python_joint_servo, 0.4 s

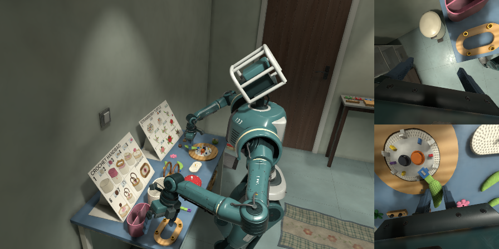R joints 43 76 -69 104 -108 68 -140, 368 -410 58, 0 -1 -100, 19 98 -1, 29. L joints 31 79 -37 115 -116 80 -15, 426 417 189, 28 13 -95, -70 -65 -30, 110. Torso joints 421. Base. Camera 256 1146 1003, 8 -89 -45, -100 -10 2
right.servo_j([0.745, 1.331, -1.208, 1.816, -1.877, 1.193, -2.438])
right.gripper.move(0.029)
left.servo_j([0.547, 1.372, -0.641, 2.011, -2.026, 1.395, -0.263])
left.gripper.move(0.110)
torso.move(0.421)
base.move(0.000, 0.000, 0.000)

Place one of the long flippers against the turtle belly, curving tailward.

right.servo_j([0.724, 1.310, -1.220, 1.789, -1.898, 1.161, -2.438])
right.gripper.move(0.000)
